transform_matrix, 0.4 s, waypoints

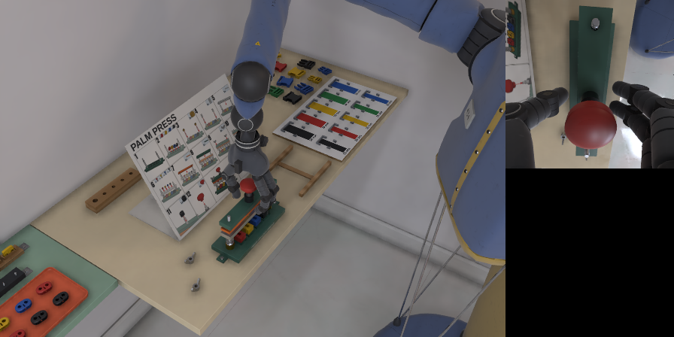R 652 -77 122, -1 1 -100, -84 54 2, 60, tips 0 -42 177, 15 41 178, -15 40 178. Camera 604 997 1156, 3 -76 -65, -100 -3 0
matrix: -0.540 -0.841 -0.014 0.652 -0.841 0.540 0.008 -0.077 0.001 0.016 -1.000 0.122; gripper: 0.060; thumb: 0.000 -0.042 0.177; index: 0.015 0.041 0.178; middle: -0.015 0.040 0.178

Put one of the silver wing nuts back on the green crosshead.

matrix: -0.541 -0.841 -0.011 0.651 -0.841 0.541 -0.002 -0.076 0.007 0.008 -1.000 0.217; thumb: 0.000 -0.042 0.176
